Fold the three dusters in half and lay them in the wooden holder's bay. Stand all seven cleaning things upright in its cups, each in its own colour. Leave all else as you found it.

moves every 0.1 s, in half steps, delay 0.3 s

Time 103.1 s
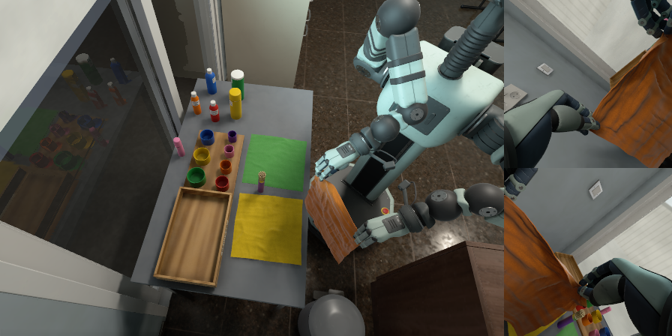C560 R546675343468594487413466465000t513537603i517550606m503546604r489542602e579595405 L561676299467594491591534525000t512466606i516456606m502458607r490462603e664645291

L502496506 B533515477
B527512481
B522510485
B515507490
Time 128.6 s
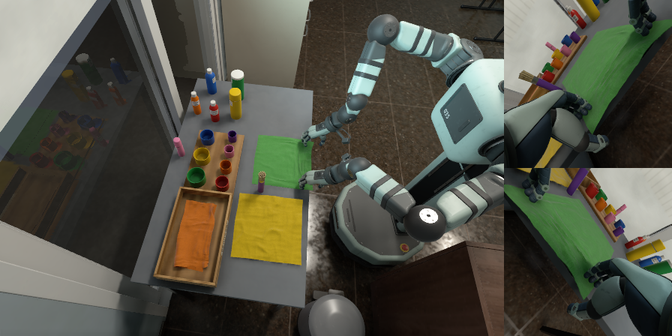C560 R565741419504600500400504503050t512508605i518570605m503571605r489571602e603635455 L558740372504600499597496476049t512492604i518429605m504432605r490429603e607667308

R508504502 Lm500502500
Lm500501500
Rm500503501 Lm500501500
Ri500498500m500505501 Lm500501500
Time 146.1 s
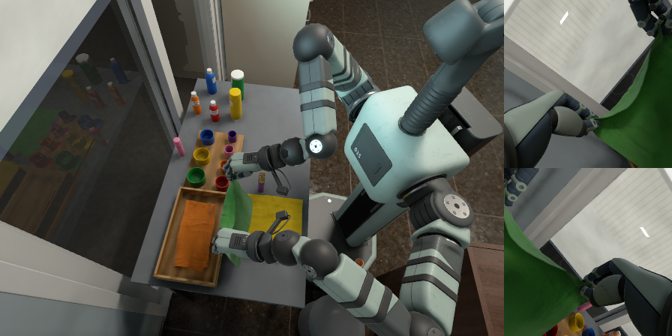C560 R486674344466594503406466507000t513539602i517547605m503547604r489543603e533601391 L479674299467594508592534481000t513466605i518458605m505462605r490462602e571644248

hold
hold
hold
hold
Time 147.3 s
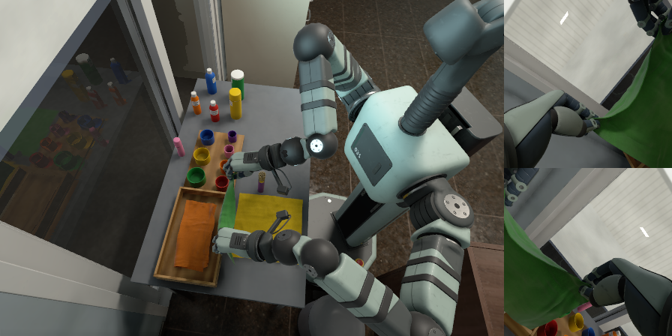C560 R486673344466594503406466507000t513539602i517547605m503547604r489543603e533601391 L480673299466594508592534481000t513466605i518458605m505462605r490462602e571644248

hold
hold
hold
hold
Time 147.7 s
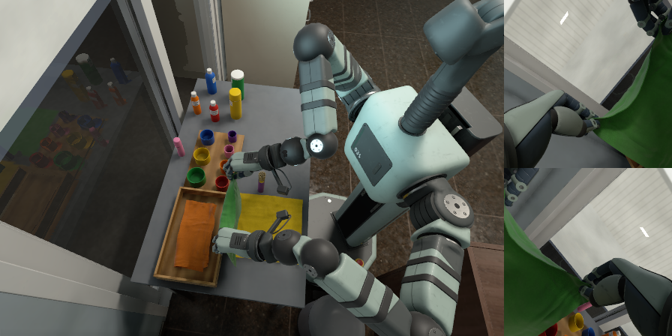C560 R486673344466594503406466507000t513539602i517547605m503547604r489543603e533601391 L480673299466594508592534481000t513466605i518458605m505462605r490462602e571644248

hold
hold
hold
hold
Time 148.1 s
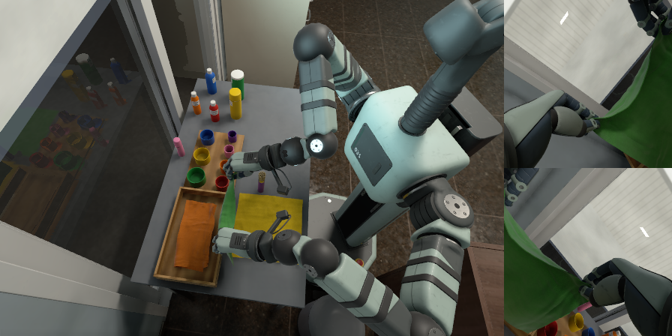C560 R486673344466594503406466507000t513539602i517547605m503547604r489543603e533601391 L480673299466594508592534481000t513466605i518458605m505462605r490462602e571644248

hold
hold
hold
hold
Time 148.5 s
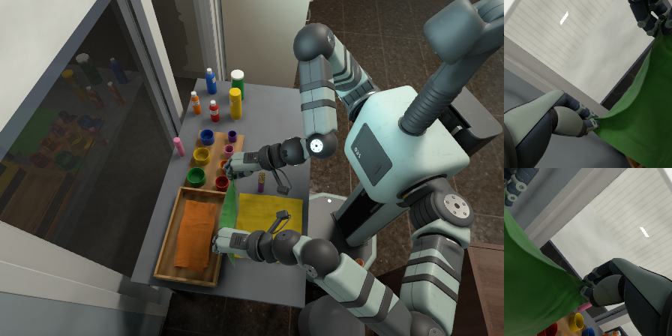C560 R486673344466594503406466507000t513539602i517547605m503547604r489543603e533601391 L480673299466594508592534481000t513466605i518458605m505462605r490462602e571644248

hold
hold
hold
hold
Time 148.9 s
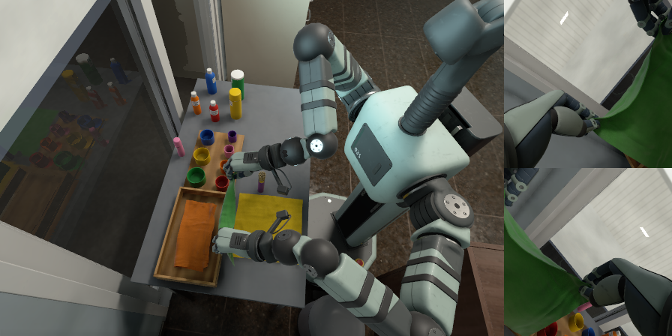C560 R486673344466594503406466507000t513539602i517547605m503547604r489543603e533601391 L480673299466594508592534481000t513466605i518458605m505462605r490462602e571644248

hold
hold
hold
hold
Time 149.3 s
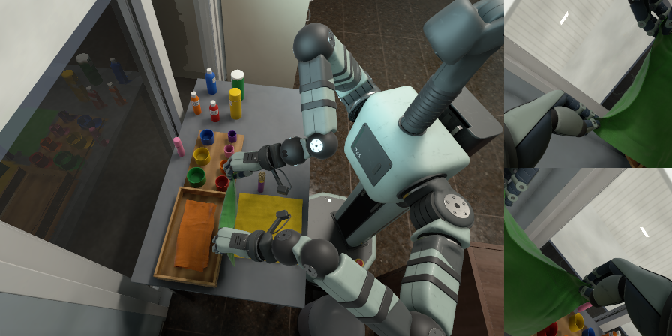C560 R486673344466594503406466507000t513539602i517547605m503547604r489543603e533601391 L480673299466594508592534481000t513466605i518458605m505462605r490462602e571644248

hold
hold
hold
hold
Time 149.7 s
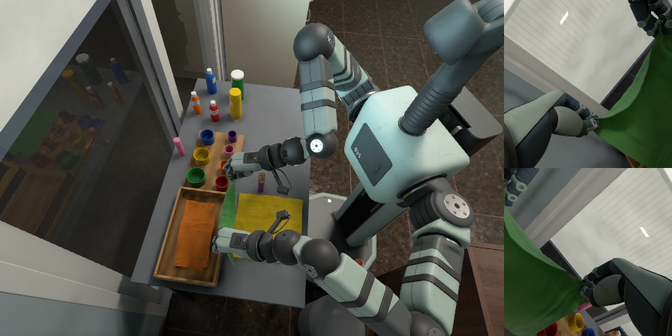C560 R486673344466594503406466507000t513539602i517547605m503547604r489543603e533601391 L480673299466594508592534481000t513466605i518458605m505462605r490462602e571644248

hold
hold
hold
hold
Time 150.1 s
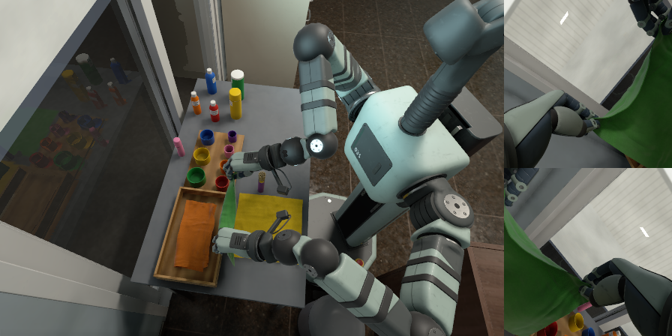C560 R486673344466594503406466507000t513539602i517547605m503547604r489543603e533601391 L480673299466594508592534481000t513466605i518458605m505462605r490462602e571644248

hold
R497500502 L497498502
R490500500e504498495 L490498500
R482500498e512494492 L483498497
R476500497e513494491 L477498494
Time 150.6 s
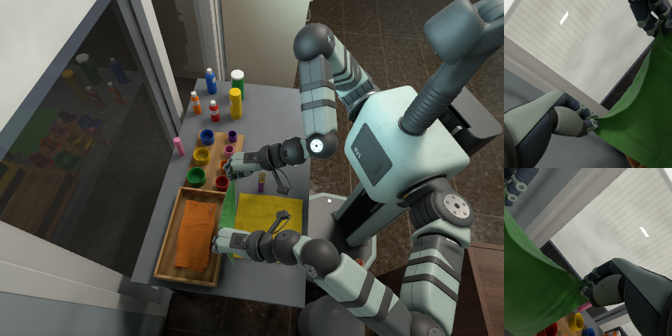C560 R486673344466594503406466507000t513539602i517547605m503547604r489543603e533601391 L479673299466594508592534481000t513466605i518458605m505462605r490462602e571644248

R471500496e509496489 L471496493
R468500495498498501500e508496487 L468496495
R467502498e507500488 L466500496498500501500
R468504502e497506492 L468502500
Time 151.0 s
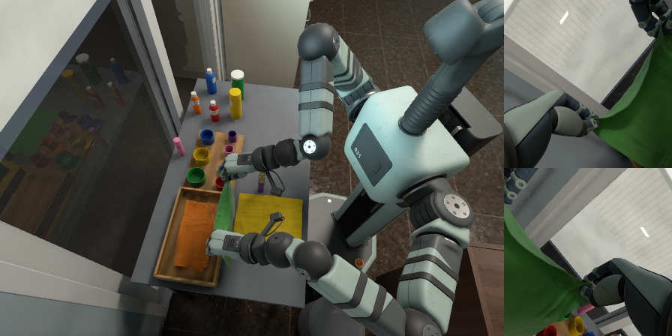C560 R481674343466594503406466507000t513539602i517547605m503547604r489543603e536600389 L474673297467594508592534481000t513466605i518458605m505462605r490462602e568644250

R470506506e487512499 L469504504
R471508507 L471508507
R477516506 L477516506
R485522506 L486522505
